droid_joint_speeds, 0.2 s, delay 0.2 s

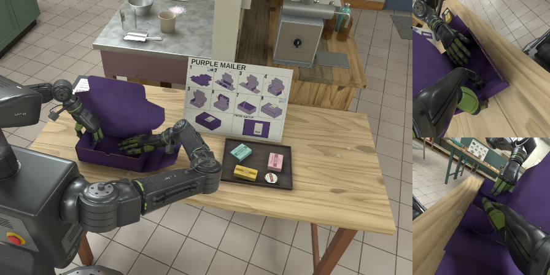R joints 71 41 -89 75 135 -64 -76, 463 -119 4, -20 24 -95, -4 97 26, 27, tips 53 105 75, 26 140 101, 4 153 102, -18 145 97, -40 123 85. L joints 77 39 -82 97 91 -70 -29, 457 105 52, -1 23 -97, -8 97 23, 27, tips 16 -27 123, 24 -69 125, 6 -70 125, -10 -40 63, -21 -39 57. Torso joints 365. Base. Camera -376 -567 1051, 70 17 -70, 28 -96 5

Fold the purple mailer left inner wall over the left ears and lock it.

[0.02, 0.04, 0.03, 0.07, -0.02, 0.04, 0.01, 0.71, 0.000, 0.000, 0.000, 0.000, 0.000, 0.000, 0.000, 0.000, 0.000, 0.000, 0.000, 0.000, 0.000, 0.000, 0.000, 0.00, 0.00, 0.00, 0.01, -0.01, 0.00, 0.02, 0.89, 0.000, -0.005, -0.002, 0.000, 0.000, 0.000, 0.000, 0.000, 0.000, 0.000, 0.000, 0.000, 0.000, 0.000, 0.000, 0.000, 0.000, 0.000, 0.00]
